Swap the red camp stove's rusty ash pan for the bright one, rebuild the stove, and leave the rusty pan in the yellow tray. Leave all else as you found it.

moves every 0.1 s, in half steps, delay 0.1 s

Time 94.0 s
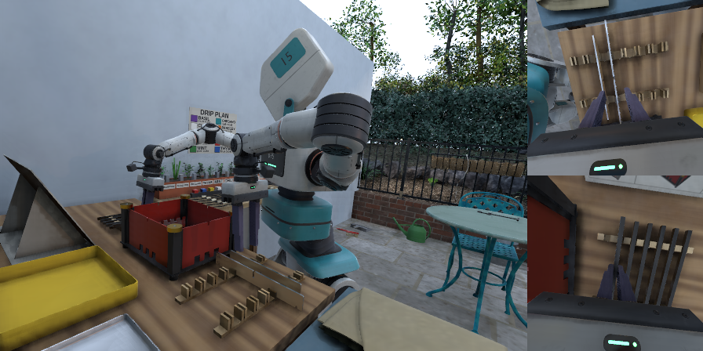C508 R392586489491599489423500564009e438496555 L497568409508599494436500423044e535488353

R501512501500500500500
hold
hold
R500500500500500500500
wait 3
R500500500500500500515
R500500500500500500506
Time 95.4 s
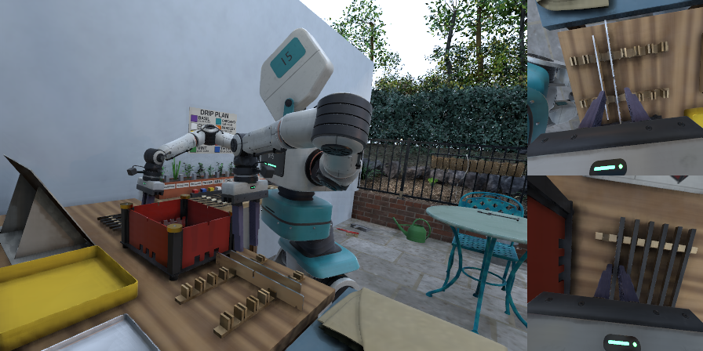C508 R392587489491599489423500564015e438496556 L497568409508599494436500423044e535488353

R516428479500484500500
R526408461499470499500
R534398447501460499500
R539398442501454499500
R539412445500456500500e506464466
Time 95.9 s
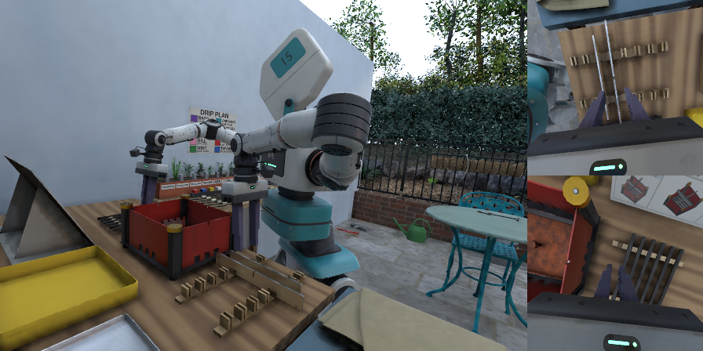C508 R398564480493599487410500544015e440487552 L497568409508599494436500423044e535488353

R534432452500462500500
R530460454501464499500
R532484452500462497500
R539500442499456499500
R546504433500448500500
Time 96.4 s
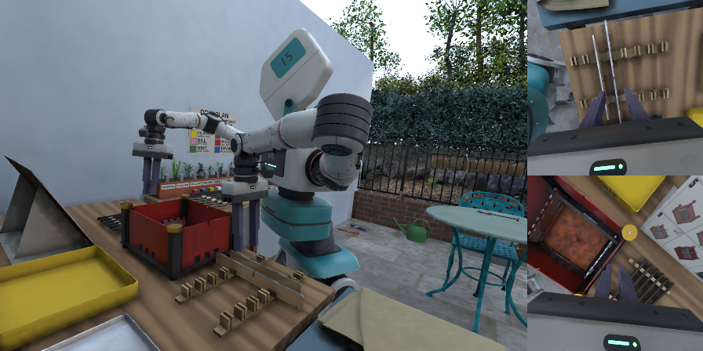C508 R408552466499599486400500507015e440484542 L497568409508599493436500423044e535488353

R550504428500442500500
R549504427500442500500
R549504427500442500500e502504434
R550504426499442501500
R550504428499442501500
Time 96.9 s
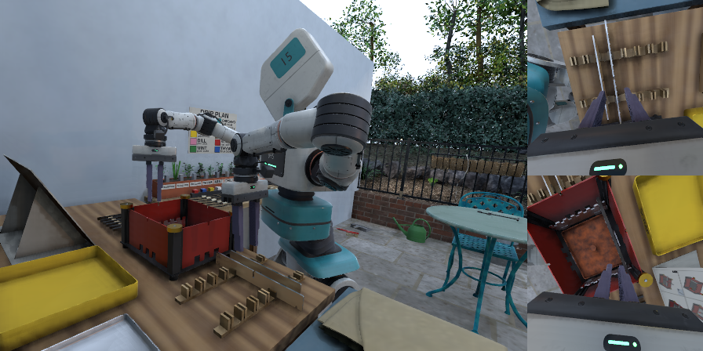C508 R421553446506599488412500453015e439486524 L497568409508599493436500423044e535488353

R546504433500444500500
R537502444499456499500
R526502461499470499500
R514502480500484500500
R504502493499494501500
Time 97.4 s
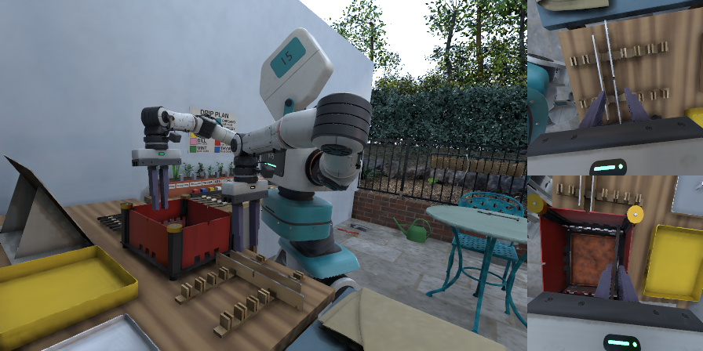C508 R431553431511599492438500422015e442489509 L497568409508599493436500423044e535488353

hold
hold
R499518501
R500540500
R500564500501500499500
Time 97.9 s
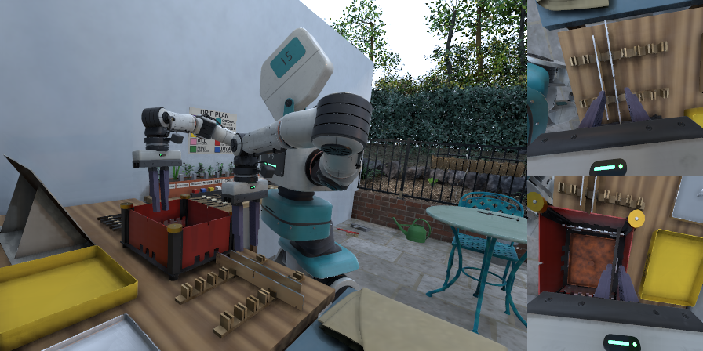C508 R431556431511599491439499421015e441491510 L497568409508599494436500423044e535488353

R501578501
R500574500
R499560501
R499546501e497514500
R500532500499500501484
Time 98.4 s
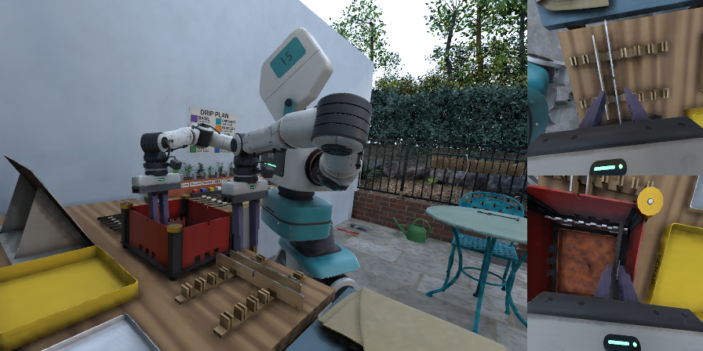C508 R431575431511599492439500421015e439499509 L497568409508599494436500423044e535488353

R501516499
hold
hold
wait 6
R500498500
R500482500
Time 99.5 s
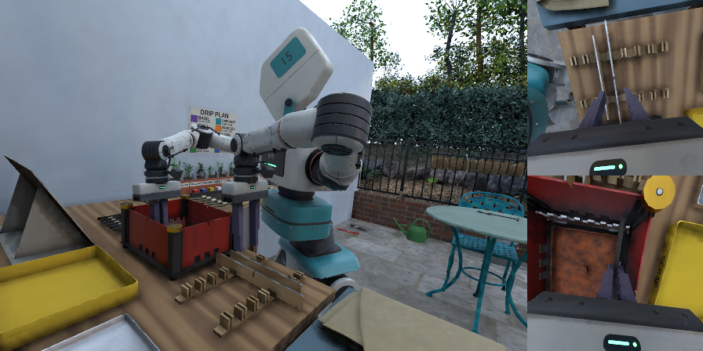C508 R432578431511599491439500421009e439499510 L497568409508599494436500423044e535488353

R500458500
R500428500
R499408501 L500496500
R497402503 L494480503499504499500
R496412507501502499500 L486464508499512499500
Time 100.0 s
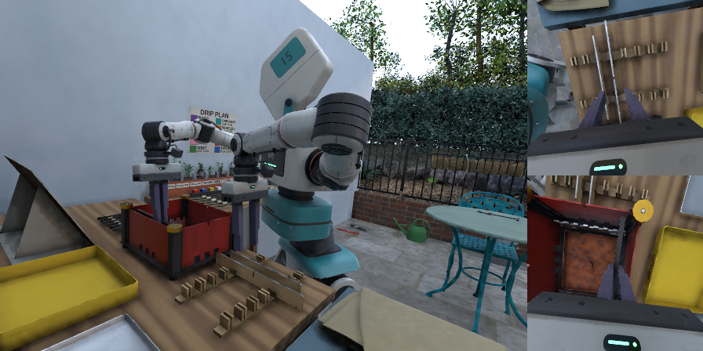C508 R431558431511599491439499421009e441491511 L497566409508599493435500424044e534487353

R483438522501508499500 L470462521497524497500
R467466541500514500500 L454468531494536494500
R447486566500520500500 L442472540493546493500
R433496586500526500500 L436472543492552494500
R427498594500530500500e489496581 L432474545490554496500e423476564
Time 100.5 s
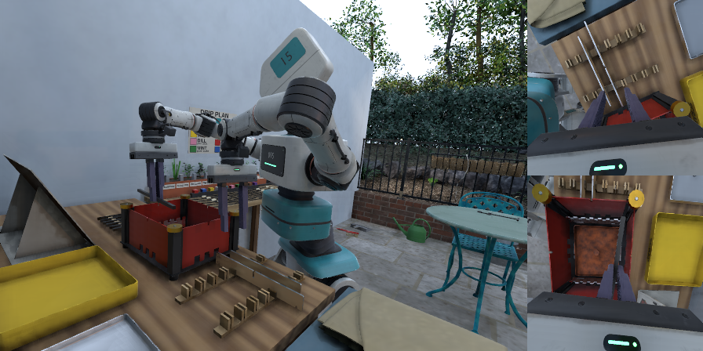C508 R422549442510599490429500429009e440487518 L486558417509599486415500447044e521481361

R427498597500530500500e494496576 L430480546490556496500e430480569
R427498597501530499500e496502571 L429488545490556498500
R425500595503530500500e499504562 L429494545492554500500
R425500595501530501500 L429498545490554501500
R425498595501530501500 L427500546490556501500
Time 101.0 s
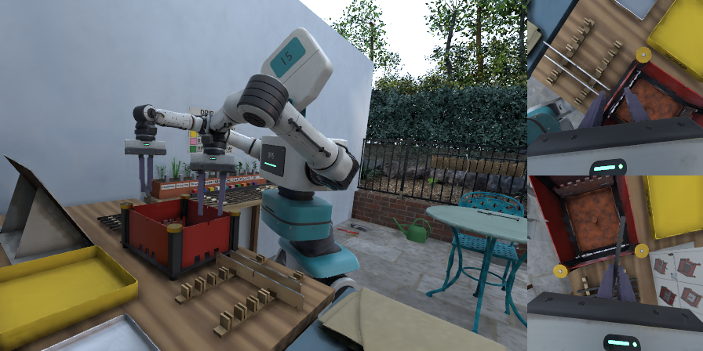C508 R402549469507599488412500453009e438487539 L466554429502596474400501497044e502478380

R425500595501532501500 L426500547491556503500
R425504595501530501500 L427500546490554504500
R428506593500530500500 L430500546491554506500
R433508588500528500500 L432498545491550506500
R447510569501522501500 L444498535494538506500
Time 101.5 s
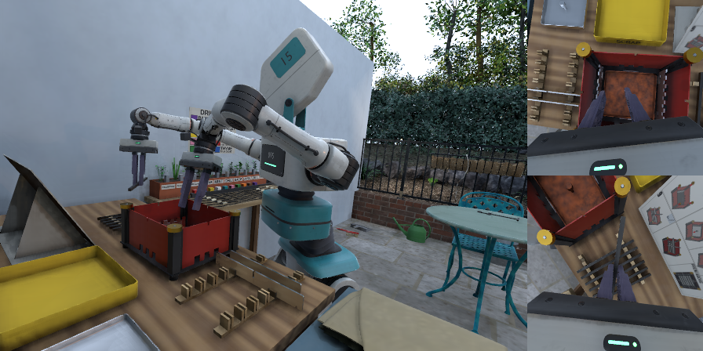C508 R380551498503599486402500483009e438492552 L445554443482593468414501551044e490480398

R464506546501514501500 L464500524497526506500
R483502520501506501500 L483500511499514504500
R496500504
hold
R500498500
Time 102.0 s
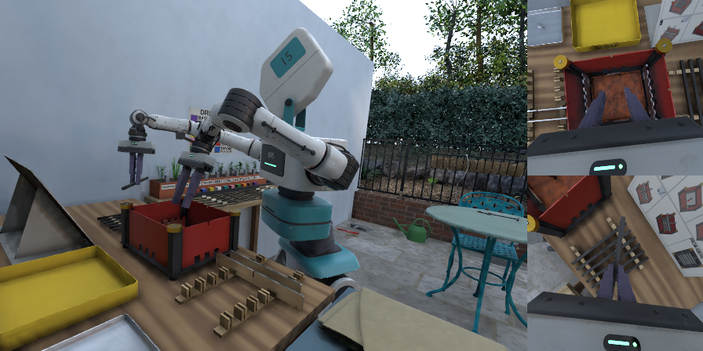C508 R375552504501599486401500489009e438493553 L440554447476592469421500561044e489481401

L500504500
L500522500
L503548500
L503578500
L500596500
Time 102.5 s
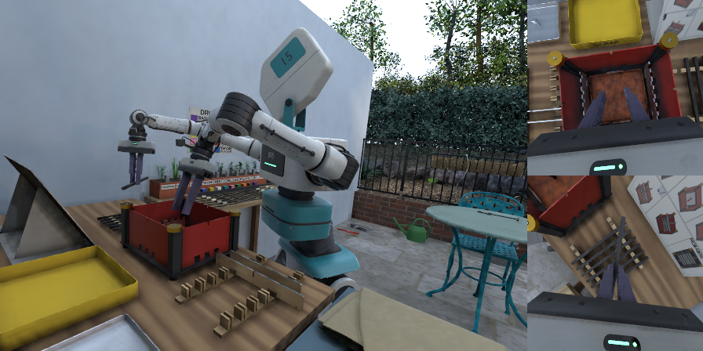C508 R375552504501599486401500489009e438493553 L440564446476592469421500561044e487485401

L499594501
L500582500e487534507
Re501494499 L501560501
L501540501500502500460
L500520500500502500460
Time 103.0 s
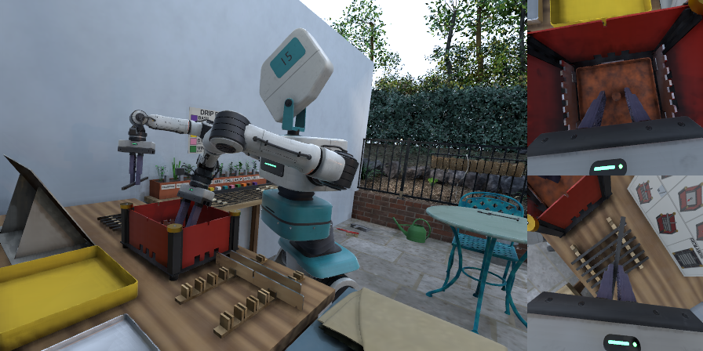C508 R375552504501599486401500489009e438492552 L440584447476592469421501561044e483494403

L499506499501500501460
R500498500
L501498499500500500477
hold
L501496499
L501480499
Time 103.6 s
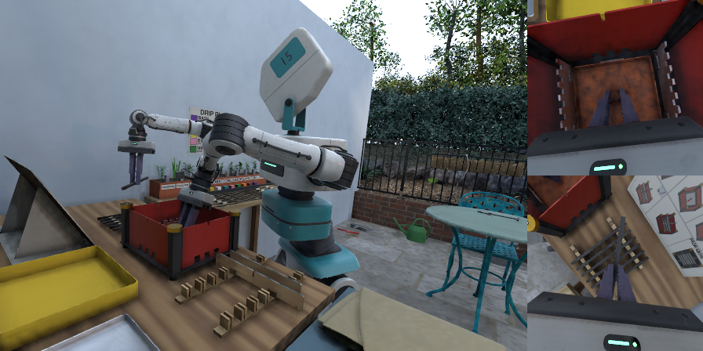C508 R375552504501599486401500489009e438492552 L440585446476592469421500561021e483495402

L500458500
L499430501
L501406501
L500388500
L499384499
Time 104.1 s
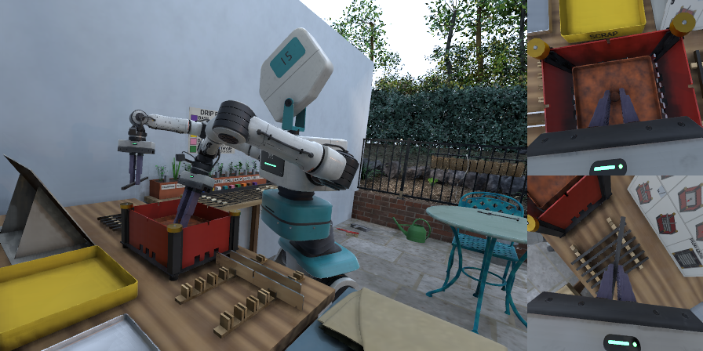C508 R375552504501599486401500489009e438492552 L440564446476592469421500561021e487485401

L496398496
L492420489
L478450471
L462474450500500500500
L447490426
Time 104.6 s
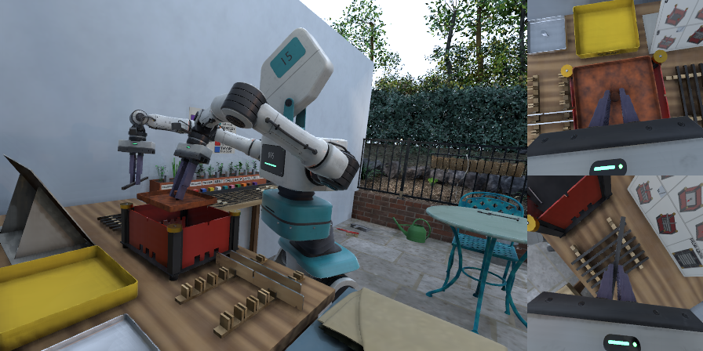C508 R375552504501599486401500489009e438492552 L435546440476592470421500562021e491478397

L434496410500502500500
L430498406
L429498405
L430498406499502501500
L430500406
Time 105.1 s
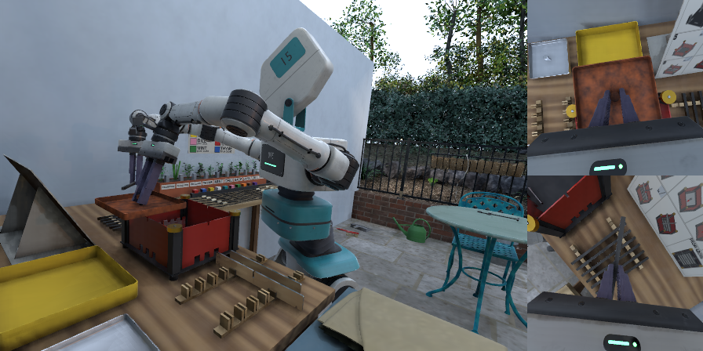C508 R375552504501599486401500489009e438492552 L418546417477593470422501562021e492483390

L436516412
L440534419499502504500
L446560430
L451578436
L455586443499502501500
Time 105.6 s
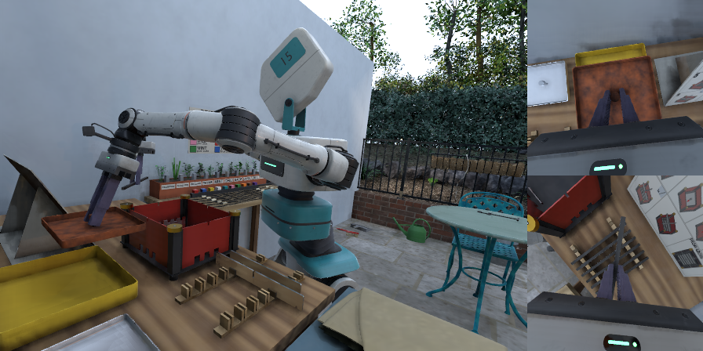C508 R375552504501599486401500489009e438492552 L400559393476592471423500564021e488496388

L458580446
L466562460
L476540476
L487516490
L496502499
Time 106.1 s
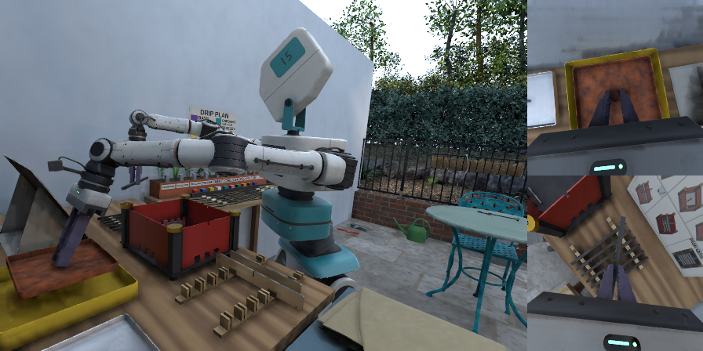C508 R375552504501599486401500489009e438492552 L393574383475592470423500564021e484507393

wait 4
L500496503
hold
L500496503
hold
hold
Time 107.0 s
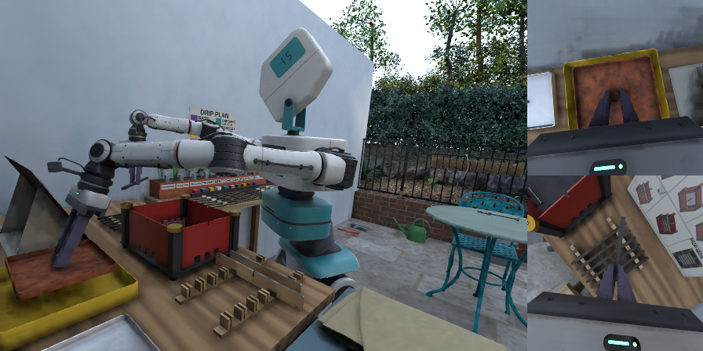C508 R375552504501599486401500489009e438492552 L392574383475592470423500564021e484507393

L500496500
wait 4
L500502494
L497512489
L499530490
L500544497
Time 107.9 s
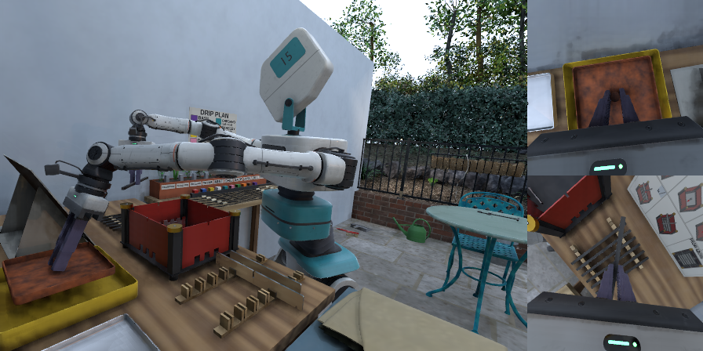C508 R375552504501599486401500489009e438492552 L392578381475592470423500564021e484509394

L500544500
L500538500
L500528500
L501520501
L501508501
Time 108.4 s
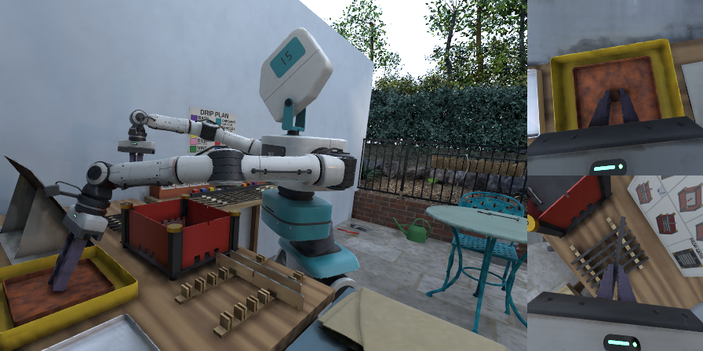C508 R375552504501599486401500489009e438492552 L392588381475592470423500564021e483515395

hold
hold
L500504500500502500524
hold
hold
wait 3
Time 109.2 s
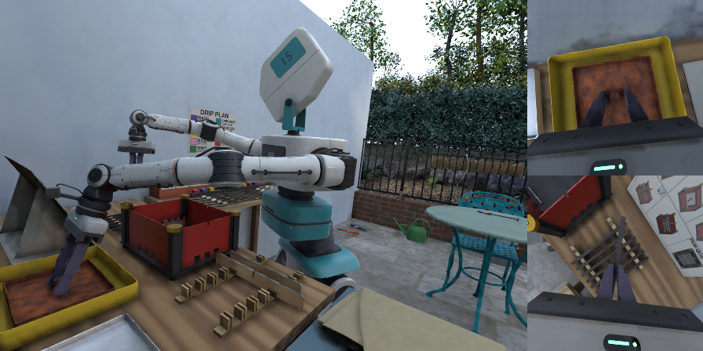C508 R375552504501599486401500489009e438492552 L392589381474592470424500565045e483515395

L500486500
L500464500
L501438499
L503422497
L511428492501500499500
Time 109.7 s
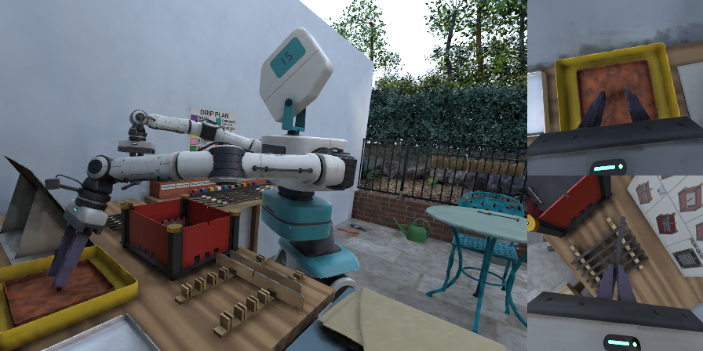C508 R375552504501599486401500489009e438492552 L392579381474592470424500565045e484509393

L526450480504500496500
L546474461506500494500
L566490441507500493500
L581500429509500492500e562480414
L587502426509500492500
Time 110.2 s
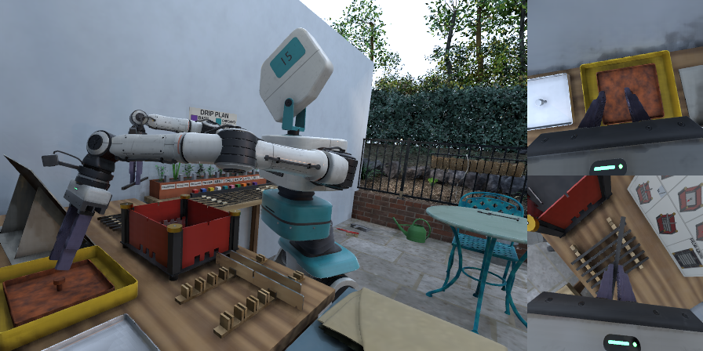C508 R375552504502599486401500489009e438492552 L404570371478594474424500565045e495502376

L590502426511500492500
L591502425511500492500
L591502422510500490500
L590504423510500490500
L586508427510500490500
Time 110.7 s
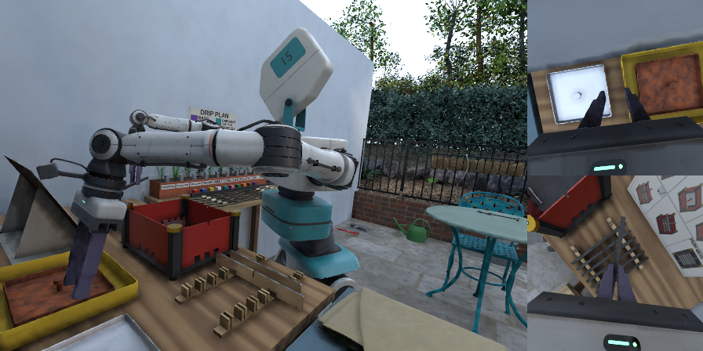C508 R375552504501599486401500489009e438492552 L426570352484597482424500565045e512501360

L581514432509500492500
L564520446507500493500
L540528466
L519524485501498496500
L507512496
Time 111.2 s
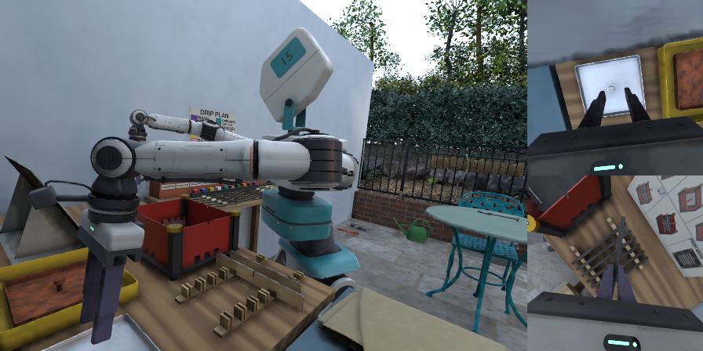C508 R375552504501599486401500489009e438492552 L445575335490599489424500565045e526505352

hold
hold
hold
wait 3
L500500497
hold
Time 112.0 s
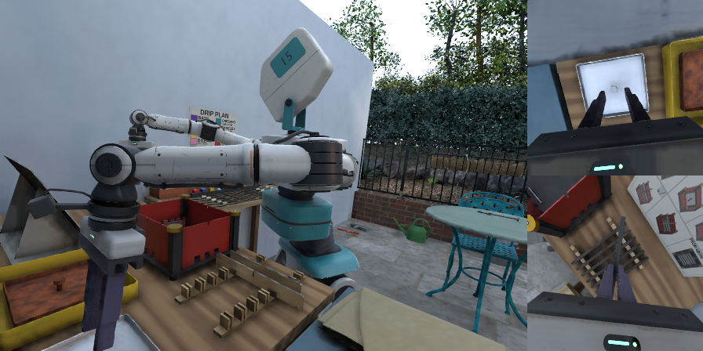C508 R375552504501599486401500489009e438492552 L445576335491599489424500565045e526505352

hold
hold
L500508494
L502520487500498500500
L502540490
L500552497
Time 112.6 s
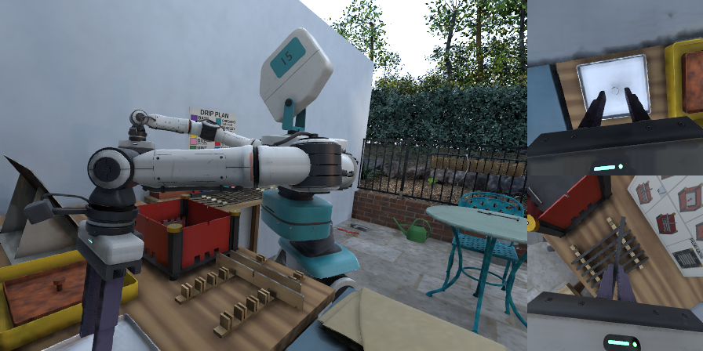C508 R375552504501599486401500489009e438492552 L445579333492599489423500564045e525507352

L500550500
L500536500499500501460
L501520499499500501460
L503506500500500500460
L500500500
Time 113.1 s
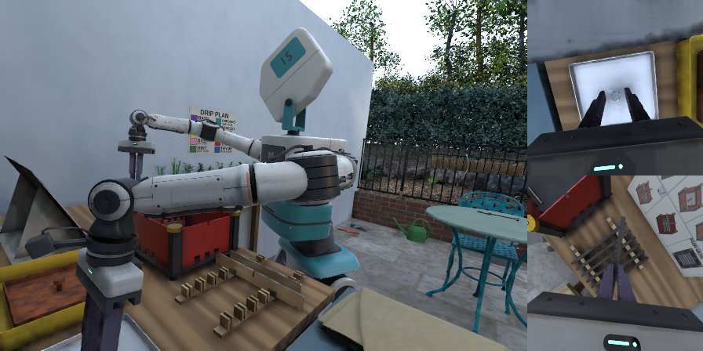C508 R375552504501599486401500489009e438492552 L446589333491599489423500564035e525510352

L500498500501500501475
hold
L499494501
L499474507e499480501
L497448520e501468501
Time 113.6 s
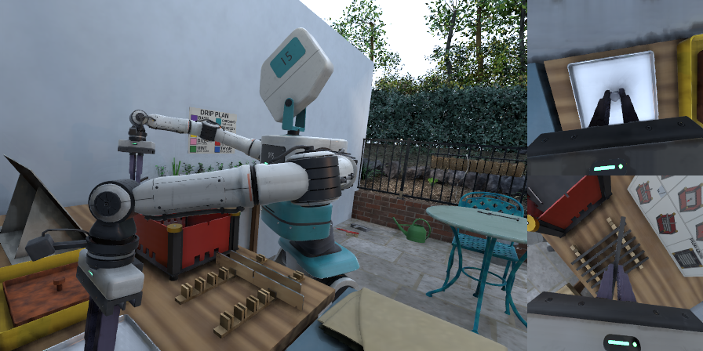C508 R375552504501599486401500489009e438492552 L446589333491599490423500564021e525510351

L497426548e506468500
L498414572500498500500e507466501
L498412586e500462506
L495412592e491460511
L495414592e484458515
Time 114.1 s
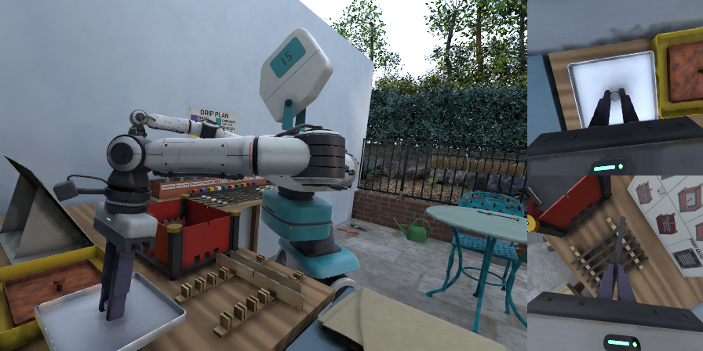C508 R375552504501599486401500489009e438492552 L445568350491599489422500563021e526499353

L498414592e481458518
L498420598500500500500e477460522
L496432602e470462527
L495456612e464468529
L495480620e460474534
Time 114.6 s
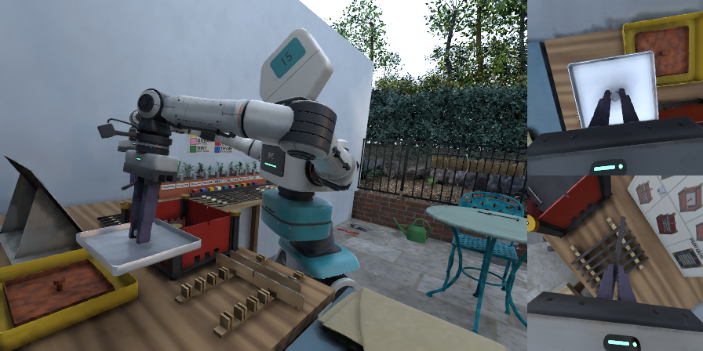C508 R375552504501599486401500489009e438492552 L444548377491599489422500563021e519488359

L493494622500498500500
L494496623
L494496623
L494498623503500500500
L494498623e450480563
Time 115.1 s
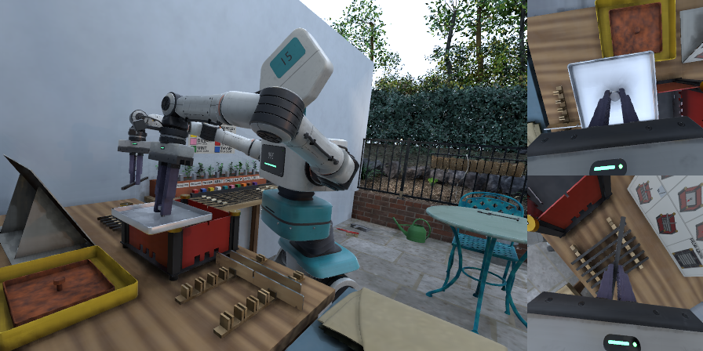C508 R375552504501599486401500489009e438492552 L442547411492599488422501562021e505484372

L496498622
L496498619
L496502613
L496510585
L498516555
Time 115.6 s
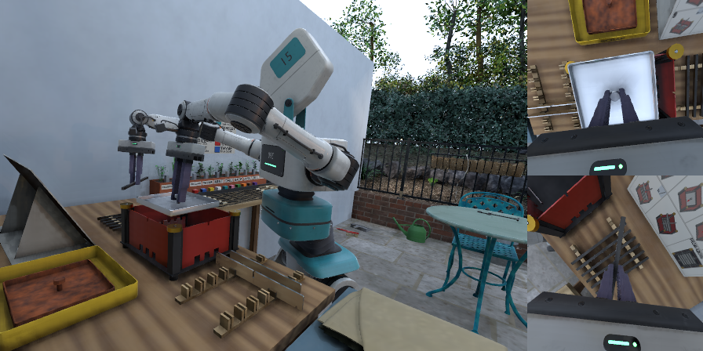C508 R375552504501599486401500489009e438492552 L441548443492599489421501562021e492481392

L498510527501498501500
hold
hold
hold
hold
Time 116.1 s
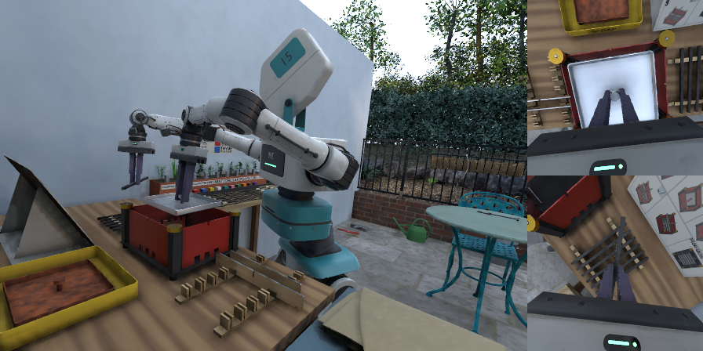C508 R375552504501599486401500489009e438492552 L441550448491599489421500561021e491482394

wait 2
L499518501
L497540503
L497568503
L499586501
L500596500e486538500
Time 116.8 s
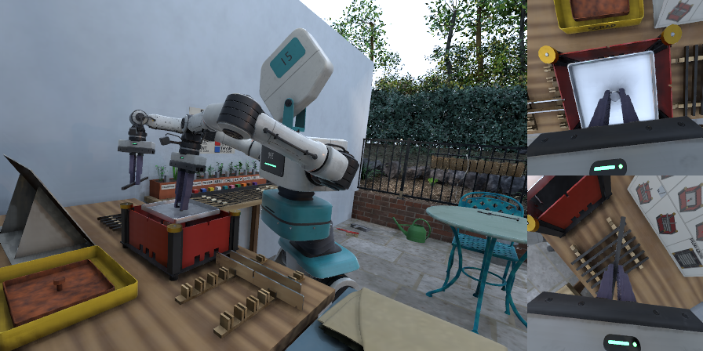C508 R375552504501599486401500489009e438492552 L440562448491599489421500561021e488489394

L500592500
L503570500
L503548500
L500532500
L501524501
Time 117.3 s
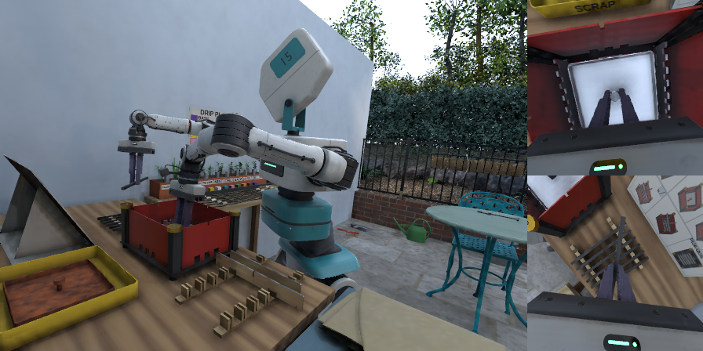C508 R375552504501599486401500489009e438492552 L440582448491599489421500561021e485497394

L500510500
hold
L500500500500502500500
hold
hold
L500498500500500500500
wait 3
L500500500500500500524
hold
